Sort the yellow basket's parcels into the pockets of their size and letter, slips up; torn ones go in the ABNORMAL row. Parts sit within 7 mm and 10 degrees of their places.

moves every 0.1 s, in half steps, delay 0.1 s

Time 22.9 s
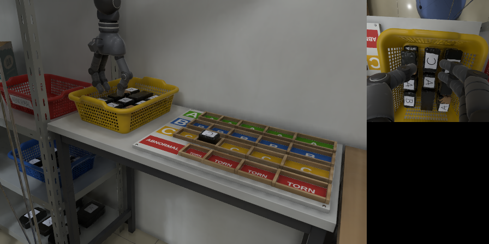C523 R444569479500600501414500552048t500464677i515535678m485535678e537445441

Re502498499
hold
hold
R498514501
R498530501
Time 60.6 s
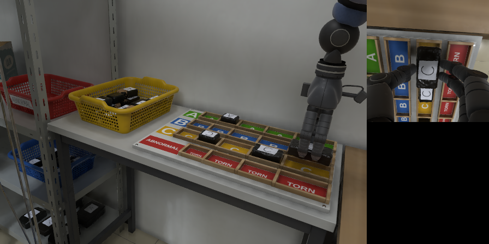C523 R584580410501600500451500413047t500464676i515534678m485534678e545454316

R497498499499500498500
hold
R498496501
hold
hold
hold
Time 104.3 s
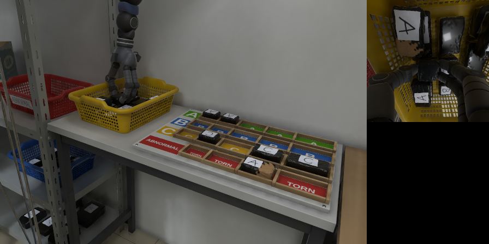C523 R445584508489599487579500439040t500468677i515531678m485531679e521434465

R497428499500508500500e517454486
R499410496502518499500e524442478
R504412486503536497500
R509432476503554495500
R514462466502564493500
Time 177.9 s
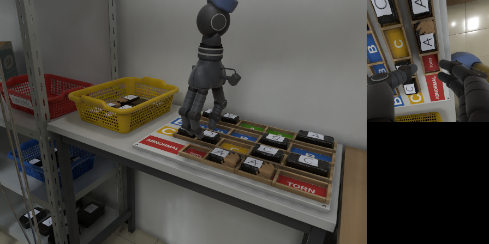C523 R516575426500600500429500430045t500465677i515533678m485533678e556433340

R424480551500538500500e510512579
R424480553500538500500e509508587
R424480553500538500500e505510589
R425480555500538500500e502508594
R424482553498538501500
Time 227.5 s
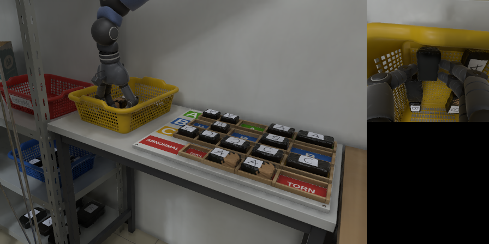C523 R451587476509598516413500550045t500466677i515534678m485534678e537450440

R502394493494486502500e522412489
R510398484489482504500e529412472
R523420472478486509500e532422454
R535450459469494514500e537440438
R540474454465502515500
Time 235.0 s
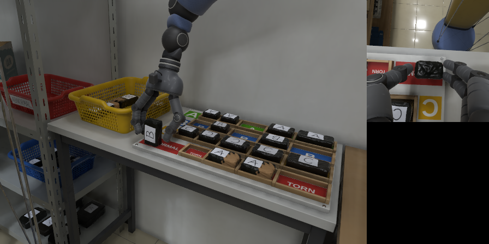C523 R483587438483594471413500549065t500455676i515543678m485543678e555444396

R493494492534500481500
R493494492534500481500
R493496492536500480500
R493498492536500480500
R493498490536500480500e499522404
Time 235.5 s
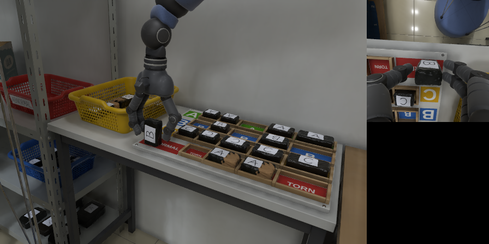C523 R483586437500600501413500549065t500455676i515543678m485543678e557446378

R491498490534500483500e494524395
R493498492531500484500e491524392
R494498494527500485500e489526390
R494500495526500488500
R492500496522500489500
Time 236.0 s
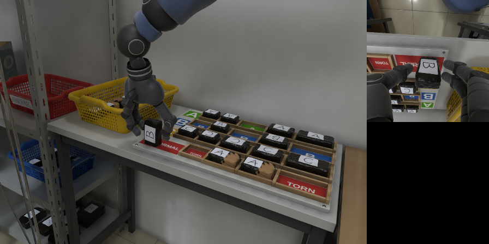C523 R482586436516595528413500549065t500455676i515543678m485543678e556452356

R495500497518498490500e474532397
R496500499517498493500
R497500499518498492500e471536415
R498498501518498492500e469542428
R499500498518500490500e466554439
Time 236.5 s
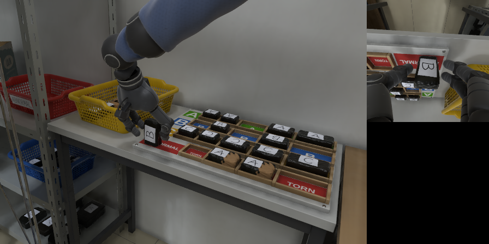C523 R481586435523588541413499549065t500455676i515543678m485543678e550461336

R497502499520500490500
R497502497520498490500
R497502499522498489500
R497502497525500486500
R496504495530500482500
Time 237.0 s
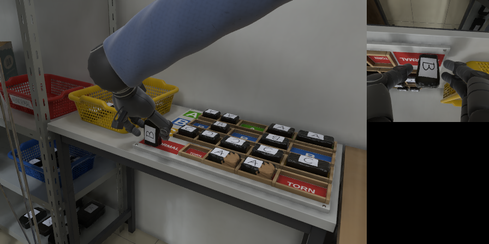C523 R481586434529580553413498549065t500455676i515543678m485543678e543473328

R494504495533500479500
R494504495535500478500e458578501
R494504495537500478500
R494504495535502478500
R492504496533502479500e449564478
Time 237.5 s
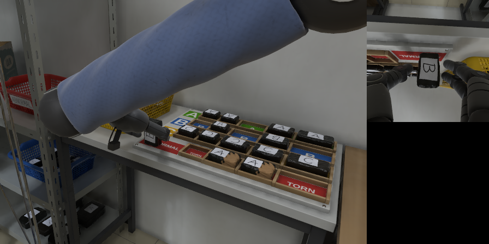C523 R481587434539558572413498549065t500455676i515543678m485543678e534491327

R491504499529500480500e443556457
R495504497528500483500e443546445
R495502497528500483500e441544445
R495502497528500483500e437544446
R493504498528500483500e432544450
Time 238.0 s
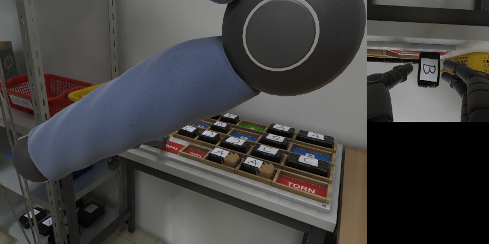C523 R481587433547531583413498550065t500455676i515543678m485543678e520505317

R493506498528500483500e429544455
R495504497528500483500e433542460
R495502497521500487500e449532470
R497500497514500491500
Re482508491
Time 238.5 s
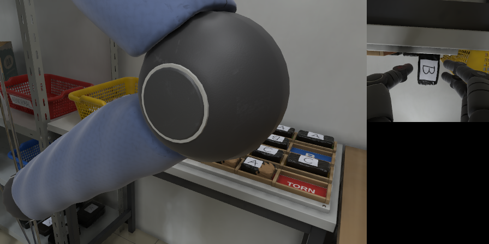C523 R481588432550505587413499550065t500455676i515543678m485543678e504516307

hold
hold
hold
R496498501e496500493
Rt500504500i500496500m500496500e489500487
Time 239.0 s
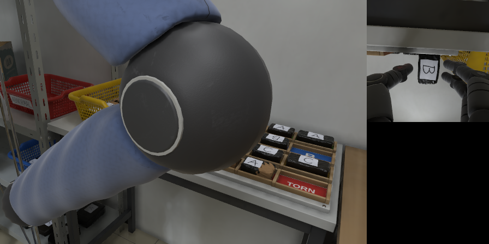C523 R481588432550502587413499550065t500455676i515543678m485543678e501517306

R496498501t500512500i500488500m500488500
R496498501t500512500i500488500m500488500e488500487
Rt500512500i500488500m500488500e490500488
Rt500504500i500497500m500497500
Rt500503499i500499499
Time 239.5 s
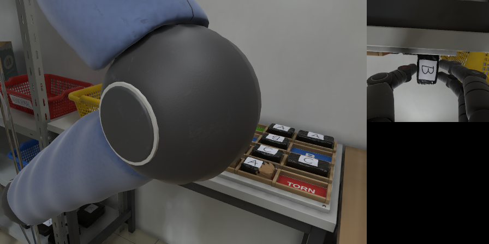C523 R480588433550502587413499550044t500466677i515532679m485532679e498518303

Rt500506498i500497498m500496498
R498494501t500508497i500495498m500494498
R498480501e498488482
R500462500498500501500t500508498i500493499m500493499e499476465
R504454501489494506500e520444452
R509454501480486510500e550414451
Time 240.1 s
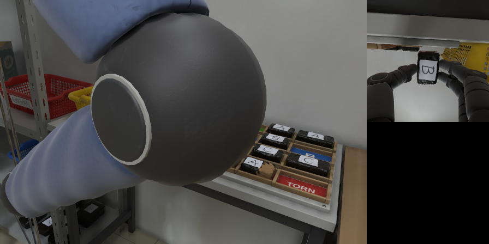C523 R481583433550504587413499550043t500466676i515532678m485533678e498516299

R515458502474480512500e575392464
R518464505473476513500
R525468507472474511500
R530474509471472509500
R535480510471472509500
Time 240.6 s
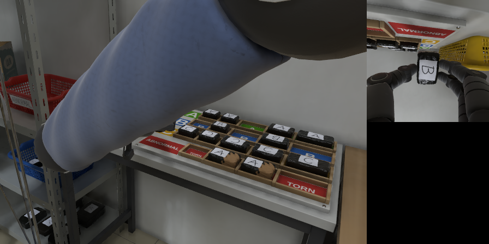C523 R485575434532528591406499533043t500466676i515532678m485532678e515491292

R539486511471470507500
R541488510472470505500
R543488510472470505500
R543490510472470505500
R543490511471470503500
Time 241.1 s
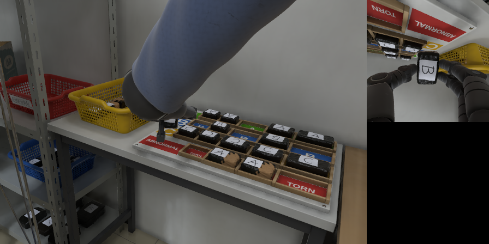C523 R495573437507551586400500509043t500466676i515532678m485532678e531460292

R543490511471470501500
R544488513470472499500
R544488513470472497500
R542490512470472497500
R544490513471470494500
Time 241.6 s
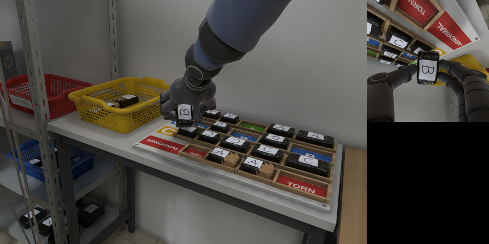C523 R506572440488570570401500484043t500466676i515532678m485532678e536444294

R545490515470470493500
R545492517472472492500
R545494517472472490500
R547496517474470489500
R550496520475470487500
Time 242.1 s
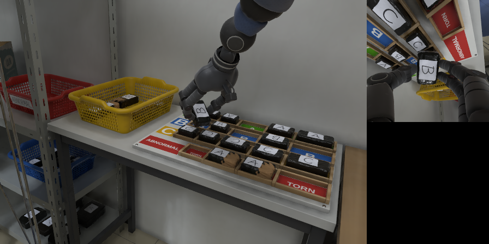C523 R517571443479586547409500459043t500466676i515532678m485532678e540448303

R553498521475470487500
R553500521476472484500
R555500522478470484500e525534585
R555502521478470482500
R557502522479470481500
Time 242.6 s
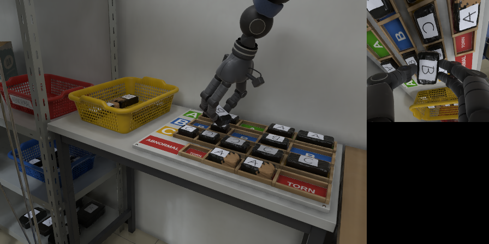C523 R532572447480595524423500436043t500466676i515532678m485532678e546459320

R555504521481470479500
R554504519483470478500e517512581
R550506520483472478500e519496580
R548510519485474480500e518488572
R543516518488476481500e515486562
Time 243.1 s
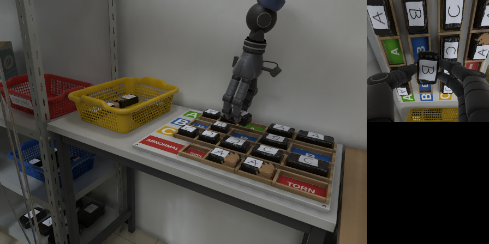C523 R546574451493600505442500419043t500466676i515532678m485532678e551462340

R531524511491482486500e507498544
R514528506e501508525
R502520499499498496500
hold
R496496501
